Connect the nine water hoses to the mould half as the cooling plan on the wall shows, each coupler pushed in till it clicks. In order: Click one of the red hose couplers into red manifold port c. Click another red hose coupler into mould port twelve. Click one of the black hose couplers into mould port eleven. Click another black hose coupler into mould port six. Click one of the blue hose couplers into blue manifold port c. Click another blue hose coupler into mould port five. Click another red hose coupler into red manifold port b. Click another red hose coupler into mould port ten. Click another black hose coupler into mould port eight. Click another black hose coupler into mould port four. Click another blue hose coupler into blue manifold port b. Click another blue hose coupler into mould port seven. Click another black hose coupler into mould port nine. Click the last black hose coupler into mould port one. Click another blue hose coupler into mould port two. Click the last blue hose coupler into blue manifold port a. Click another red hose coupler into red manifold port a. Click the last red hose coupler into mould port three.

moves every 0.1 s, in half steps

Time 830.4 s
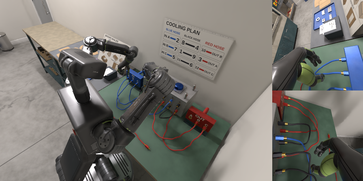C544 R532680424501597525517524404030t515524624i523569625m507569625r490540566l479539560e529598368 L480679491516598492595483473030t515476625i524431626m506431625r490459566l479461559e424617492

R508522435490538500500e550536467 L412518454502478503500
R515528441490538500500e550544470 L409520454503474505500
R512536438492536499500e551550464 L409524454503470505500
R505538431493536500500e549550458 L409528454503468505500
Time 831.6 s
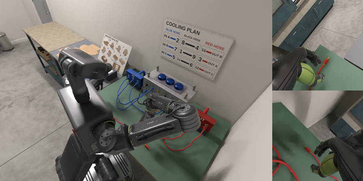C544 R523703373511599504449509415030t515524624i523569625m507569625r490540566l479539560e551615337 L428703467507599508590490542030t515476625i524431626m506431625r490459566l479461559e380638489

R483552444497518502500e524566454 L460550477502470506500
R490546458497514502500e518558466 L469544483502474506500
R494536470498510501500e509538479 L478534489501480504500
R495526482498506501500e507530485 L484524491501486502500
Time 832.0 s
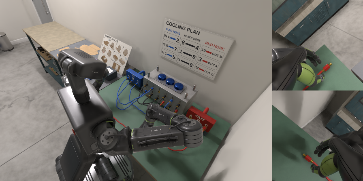C544 R520712364509600500440506420030t515524624i523569625m507569625r490540566l479539560e555626329 L421712464502599510581493558030t515476625i524431626m506431625r490459566l479461559e375642486

R496514491 L491512494500492500500
hold
L500498497
hold
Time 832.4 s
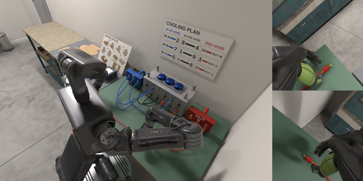C544 R519715363509600499439505421030t515524624i523569625m507569625r490540566l479539560e555629328 L420715463501599510578493562030t515476625i524431626m506431625r490459566l479461559e373643485

R500502497 L499500498
R501512494 L496512498
R501526492503498500500e505526489 L495526496
R500536493e506540488 L495534496
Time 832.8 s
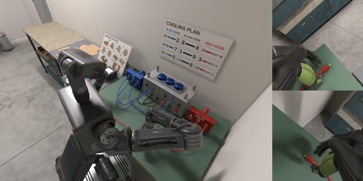C544 R520718362509600500439506421030t515524624i523569625m507569625r490540566l479539560e556631327 L419718463501599510578493562030t515476625i524431626m506431625r490459566l479461559e374643486

R499538496e506540501 L498536497e513502505
R499532496 L499532498e512506504
R500524497 L499522498e510504503
R499512498 L499510498e504502502
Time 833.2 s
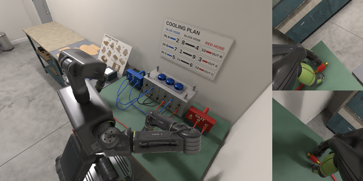C544 R520725362508600500439505421029t515524624i523569625m507568624r490540566l479539560e556637328 L419725463501600510579493561029t515476625i524431625m506432624r490459566l479461559e377643487

Lm500498501
hold
Rm499503502
Rt500505500i500497501m499498502 Lt500494500i500504500m500502501
L502504499
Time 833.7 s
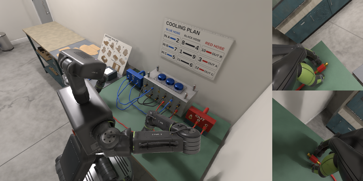C544 R519725361508600500439505421029t515524624i523568625m506568624r490540566l479539560e556637328 L419725463501600510579494561029t515476625i524432625m506433624r490459566l479461559e377644488

R501504502t500505500i500496500m500497501 Lt500494500i500505500m500503501
Rt500505500i500494500m500496501 Lt500495500i500505500m500503501
R504506502t500505500i500494500m500496501 Lt500495500i500505500m500503501
Ri500495500m500496501 Lt500495500i499506500m500504501
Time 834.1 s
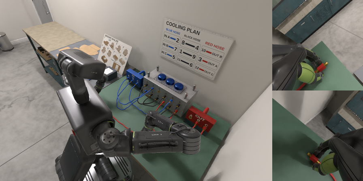C544 R519725361508600500439505421017t515530625i524563626m506563625r490540566l479539560e556637328 L419725463500600509579494561018t515468625i524435626m506437625r490459566l479461559e377644488

Rt500499500i500500499m500496501 Lt500500499i499502499m500504500
Rm500495500 Lt500501499m500505500
Rm500498500 Lt500491497i499506498m500502499
Rt501514496i499493499m500498499r500500499l500500499 Lt502479494i499510498m500505498r500500498l500500498
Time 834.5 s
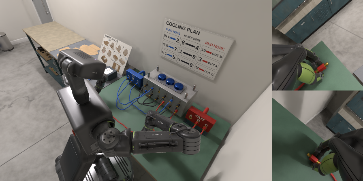C544 R519725361508600501439506421016t515529625i524563625m506558624r490540566l479539560e556637328 L419725463501600510579494561015t515469624i524437625m506441624r490459566l479461559e377644488

Rt502526491i499488497m500495497r500500497l500500497 Lt503470488i498516495m499510495r500500497l501500497
Rt503532487i498484495m499490495l501500497 Lt503471488i497517494m499512494
Rt503528489m499489495r500500497 Lt503472488m499511495r500500497l501499497
Rt503527489r500500497l501501497 Lr500500497
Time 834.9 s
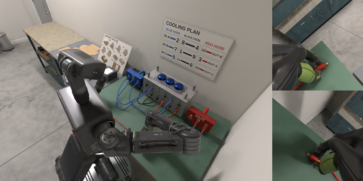C544 R519725362508600500439506421009t515535624i524561625m506559624r490540563l479539557e556637328 L419725463501600510579493561010t515464624i523437625m506441624r490459563l479461556e377644488

Rt504527488 Li498516495l500500498
Ri497485495m500488495r500500497 Lr500500497l500500498
Rt504528488r500501497l500500498
Lm500511495r500499497l500499498
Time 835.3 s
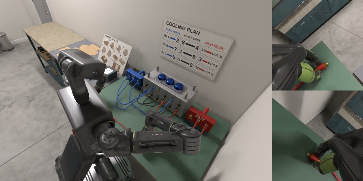C544 R519725361509600500439506421009t515535624i523561625m506558624r490540560l479540555e556637328 L419725463501600510579493561010t515464624i524438625m505441624r490460560l479460554e377644488

Ri498484495r500501497l500500498
hold
Lt504472487r500499498l500499498
Rm499487494r500501499l500501499
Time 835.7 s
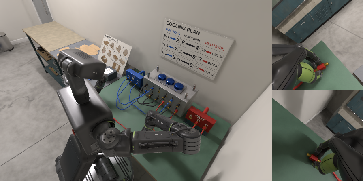C544 R519725361508600500439505421009t515535624i524561625m506558625r490541557l479540552e556637328 L419725463501600510579493562010t515464624i524438625m506441624r490459558l478459552e377644488

hold
hold
R504486502 L503486500
R504466502502498499500t504529487i497484494r499501499l500501499 L503464500502502499500
R502444499502494499500 L503442498502506499500
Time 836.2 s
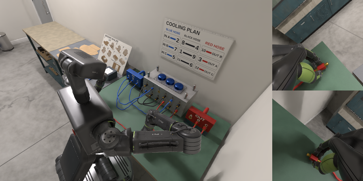C544 R520723362509600501439506421009t515535624i524561626m506558625r490542556l478541552e556636327 L419723463501599510579493561010t515464624i524438626m506440624r490458556l478458551e375644487

R503426498500492500500 L507426495502508499500
R506412498500488500500 L514412492500510500500
R513406501502484499500 L525404490500514500500
R521406505502482499500e486444488 L540404487500520500500
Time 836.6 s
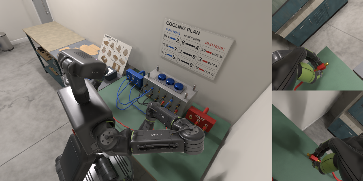C544 R522704362510600502447507416009t515535624i523561626m506558625r490543556l478542551e555626323 L423704462503599510583492555010t515464624i524438626m506440624r490458556l478458551e375642486

R527412508500476500500 L552410483502526499500
R537424511500470500500 L567422480500530497500e594454537
R544438513501468502500 L580436475499532498500
R546452514501466502500 L588452472499534498500
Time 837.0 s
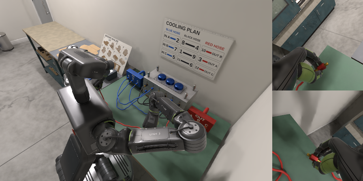C544 R528689365509599505462508408009t515535624i523561626m506558625r490543556l478542551e552617321 L434689459506599510592491539010t515464624i524438626m506440624r490458556l478458551e394632494

R549464514502464499500 L593462472499536498500
R548474516502464499500e492478506 L594472471499536498500
R548480516502464499500e489470505 L594480471500536497500e621458488
R548484516503464500500e489470505 L593484472499536496500e611446474
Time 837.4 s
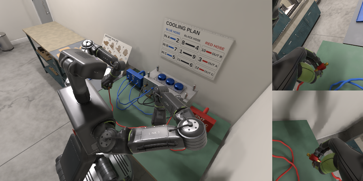C544 R540682369506599508491509401009t515535624i523561626m506558625r490543556l478542551e551612321 L457681452509599507599490510010t515464624i524438626m506440624r490458556l478458551e422623494

R548488516503462500500e491474504 L591488473499538496500e602446465
R549492514502462499500e494486502 L593492472498538497500e598452458
R550494516502464499500 L594494473498536497500e590460451
R550498516503464500500 L594496473498536497500e584468449
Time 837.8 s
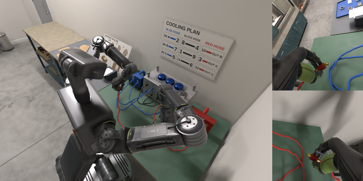C544 R551680373503599511519510402009t515535624i523561626m506558625r490543556l478542551e549609322 L478679446512599503598489483010t515464624i524438626m506440624r490458556l478458551e444612485

R549502517503464500500 L594500473500536497500e581474445
R549508517503464500500 L595502472499536496500e576484444
R550514519501464502500 L596504474498536497500e571484438
R550522519501464502500 L596506474498536497500e568496440
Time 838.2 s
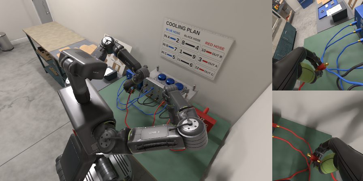C544 R562682377498599513544512411009t515535624i523561626m506558625r490543556l478542551e550612321 L499680440513599499589488457010t515464624i524438626m506440624r490458556l478458551e460608472

R550530519502464499500 L595508475498534497500e564512445
R546542517502468499500e513536501 L589514477498532497500
R540552516501472502500 L581518480499528498500
R534554513501478502500 L566518483499522498500
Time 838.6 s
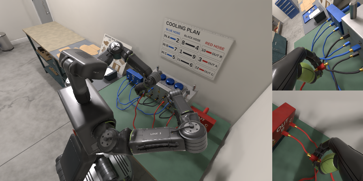C544 R571690380494599512562513423009t515535624i523561626m506558625r490543556l478542551e553618321 L517682435513599495578487439010t515464624i524438626m506440624r490458556l478458551e473611460

R524550510502484499500 L550516487500516497500
R513538508502490499500 L531512493500510497500
R506526505500494500500 L517508496499506498500
R502512503 L506504498499504498500
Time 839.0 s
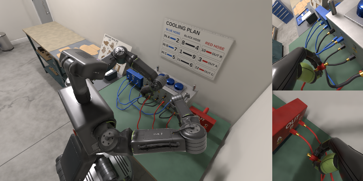C544 R577700382492599512570515431009t515535624i523561626m506558625r490543556l478542551e554623323 L528686432513599493571486431010t515464624i524438626m506440624r490458556l478458551e478615455

R498504501
R498498501502498499500
hold
R497496500
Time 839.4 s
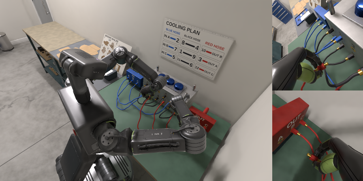C544 R577701383492599513571515431009t515535624i523561626m506558625r490543556l478542551e554623323 L528686432513599493570486430010t515464624i524438626m506440624r490458556l478458551e479615455

hold
hold
R496496501 L495498503
R494496502
L495498503
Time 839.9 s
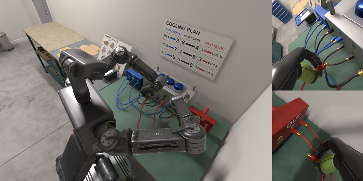C544 R577701383492599513571515431009t515535624i523561626m506558625r490543556l478542551e554623323 L528686432513599493570486430010t515464624i524438626m506440624r490458556l478458551e478615456

hold
hold
hold
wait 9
R506502513497502500500 L507502510498498501500
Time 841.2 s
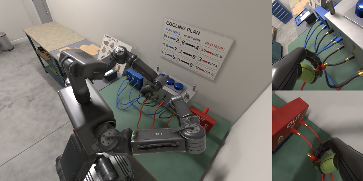C544 R577701383492599513571515431009t515535624i523561626m506558625r490543556l478542551e554623323 L528686433513599493570486430010t515464624i524438626m506440624r490458556l478458551e478615456

R516508523 L517508520
R525512532498502501500 L525512529497496502500
R529512534498502501500 L527514532497496502500e512532499
R530512535498502501500 L530512533497496502500e513544501
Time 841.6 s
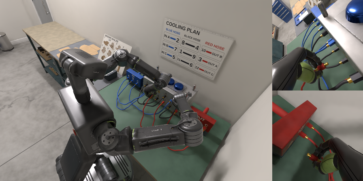C544 R583704390491599511570514430009t515535624i523561626m506558625r490543556l478542551e555625331 L534689439511599491572486433010t515464624i524438626m506440624r490458556l478458551e480620455

R529512538 L531512534e513546498
R530508535500502500500 L529508534500498500500e513540494
R526502530 L525504532e510534493
R520498525 L520500525e509528491
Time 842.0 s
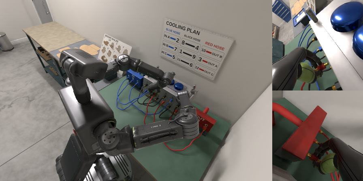C544 R590706397490599511569514429009t515535624i523561626m506558625r490543556l478542551e555629340 L541691446511599491573486434010t515464624i524438626m506440624r490458556l478458551e483628455

R517498520 L517500520e508522490
R511498516 L513498515e509520489
R508496511 L508498511e506514491
L502498506e505510494
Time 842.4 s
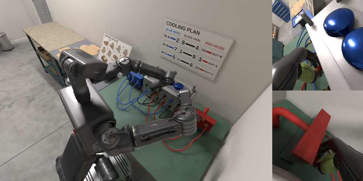C544 R592707400490599510569514429009t514535624i523561625m506558625r490543556l478542551e554630344 L544691449511599491573486434010t515464624i524438626m506440624r490458556l478458551e484632453

R501496504
hold
hold
hold
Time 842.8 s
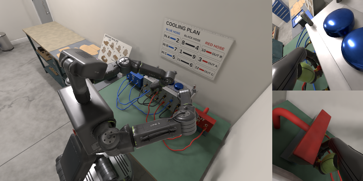C544 R593707400491599511569514429009t514535624i523561625m506558625r490543556l478542551e554630345 L544691449511599491573486434010t514464624i524438626m506440624r490458556l478458551e484632453

hold
R501496504500502500500 L502498506499496498500
R504496509500506500500 L505498511497494500500
R505498514500506500500 L507498510498492501500
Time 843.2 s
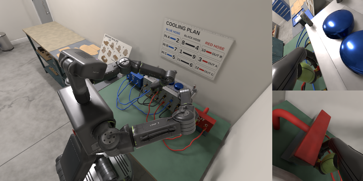C544 R593706401491599511567514427009t514535624i523561625m506558625r490543556l478542551e554631346 L545691450511599490575485436009t514464624i524438626m506440625r490458556l478458551e485633452

R505498514498506501500 L509498509
R506496513 L510498510500496500500
R508496514499502498500 L509498513
R509498516500502497500 L510498515500498497500
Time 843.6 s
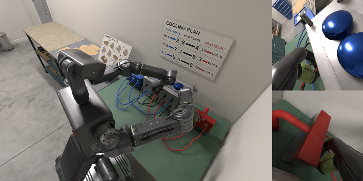C544 R594706401491599510565513425009t513535624i523560625m506559625r490543556l478542551e553632349 L546691450510599490577486438009t513463623i524438626m506439625r490458556l478458551e486634449

R510498518 L511498516
R511496519 L513498518
R509496516 L512498514
R506496515
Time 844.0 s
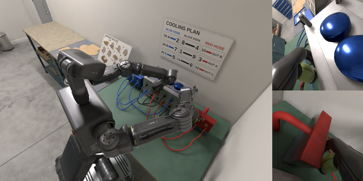C544 R595707402491599510564513424009t512536624i523560625m506559625r490543556l478542551e552633351 L547691451510599490577486438009t512462623i524437626m505438625r490458556l478458551e487635448

R505496514 L508498511
R501496509502496499500 L502498506502502499500
R497496502502494499500 L496498501502504499500
R494496499502492499500 L494498499500506497500
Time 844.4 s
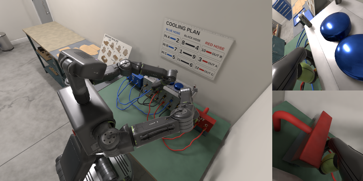C544 R595707402491599510566513426009t512536624i523560625m506559625r490543556l478542551e553632350 L546691451510599491577486437009t512462623i524438626m506438625r490458556l478458551e486634449

R493496497 L493498497500506497500
R493496500502496499500
L494498499
hold
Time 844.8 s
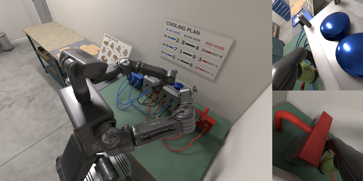C544 R595707402491599511568514428009t514535624i523561625m506559625r490543556l478542551e554631347 L546691451511599491575485435009t513462623i524438626m506439625r490458556l478458551e485633452

hold
hold
L494498499
L493498497
hold
L493498497
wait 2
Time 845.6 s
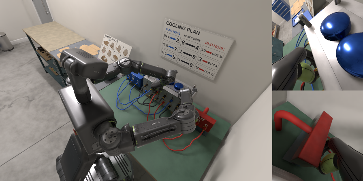C544 R595707402491599511568514428009t514535624i523561625m507559625r490543556l478542551e553631347 L546691451511599491575485435009t514463623i524438626m506439625r490458556l478458551e485633452

L494496499
hold
hold
hold
R494496499
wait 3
Rt504528488 L494498499t505474488r499499500
Rt503518493i499491497m499493496r500499502l500499501 Lt503484493i498510496m500508496r500500502l500501501
Rt502501499i500501499m500503499r500499504l501499503 Lt502501499i499500498m500498499r500501503l500501503
Rt501490501i500508500m500510500r500498508l501498508 Lt501512501i500494499m500492500r500501506l501502505
Rt501488501i500508500m500510501r500499505l501499505 L496496501t501513501i500493500m500491501r500501505
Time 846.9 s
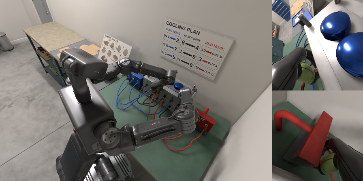C544 R594707402491599511568514428012t514535624i524563625m506561625r490542558l478541553e553631347 L546691451511599490575485435012t514464623i524436625m506438624r490459558l478459553e485633452

Rt501488501i500508500m500508501 Lt501513501i500493500l500501503
Rt500495500i500503500m500503500r500500502l500500502 Lt500505501i500497501m500498501r500500502l500500502
Rt500499500l500499502 Lt500501500r500500502l500500502
R497494500i500499500m500499500r500500502 L494496499i500501500r500500502
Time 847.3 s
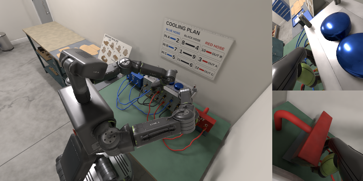C544 R594707402491599511568514428031t515523625i524570625m506570625r490541564l478539558e553631347 L546691451511599490575485435032t515477625i524429626m506430626r490459563l478461557e485633452

R490478492502500499500t500501500i500499500r500500502l501500501 L488486489502500499500t500499500r500500502l500500502
R482458485503502498500 L479474481503500498500r500500502
R477440477r500499501 L469464470503500498500
R470428472502500499500 L460460464r500501501l501500501
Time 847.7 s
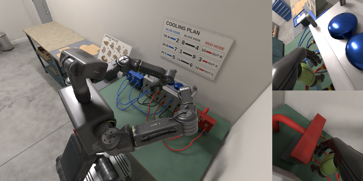C544 R592699399492599512567514428030t515524625i524569625m506569626r490541566l479539559e554626341 L543687447513599492575486435030t515476624i524431625m506431626r490459566l478461559e483629454

R464414466 L449460452e482454513
R460406464 L444462444e480432502
R460408464498500501500 L438464439e478424493
R464414466497500502500 L435468438e480432489
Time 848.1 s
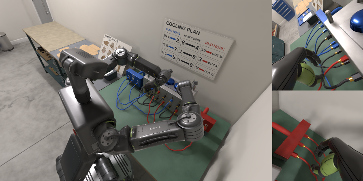C544 R586683392493599513568514428030t515524625i524569625m506569626r490540566l479539559e552616330 L533680437513599493575485435030t515476625i524431625m506431626r490460566l479461559e479616456

R469426473 L441474444e482446488
R475440478497500502500 L448480451497500502500e487466492
R481458484 L456486458e492482496
R486470490 L463488465497500502500e495488496
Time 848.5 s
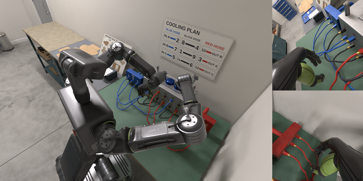C544 R580667386492599511568513428030t515524625i524569625m506569626r490540566l479539559e550610325 L520675424512599492575485435030t515476625i524431625m506431626r490460566l479461559e475607454

R491484494 L472490473
L479492481
hold
hold
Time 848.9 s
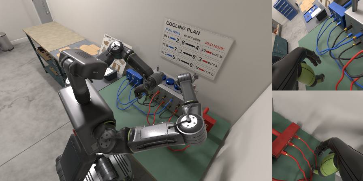C544 R579666385492599511568513428030t515524625i524569625m506569626r490540566l479539559e549609324 L516674420512599491575485435030t515476625i524431625m506431626r490460566l479461559e475606454

hold
L496498501
hold
hold
